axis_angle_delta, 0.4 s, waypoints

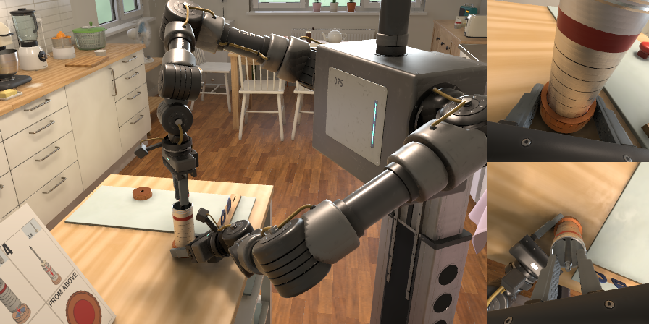R 490 -175 158, 0 0 -100, 9 -100 0, 24. L 490 -175 17, 46 -78 -42, -86 -51 0, 65. Base. Camera 705 816 696, -33 -85 -41, -93 37 -2

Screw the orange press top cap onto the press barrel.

right position: 0.0 -0.3 4.0; rotation: 0.02 -0.01 1.00 1.0
left position: 0.0 0.0 0.0; rotation: -0.99 -0.16 0.05 0.1; gripper: 5.5
